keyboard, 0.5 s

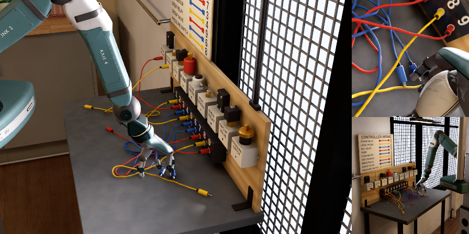R -62 787 1032, -14 97 -19, 93 19 31, 47, tips 15 4 123, 15 88 124, 6 43 74. Base. Camera 808, 0 50 87, 100 0 0

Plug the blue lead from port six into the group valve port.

> d10 w3
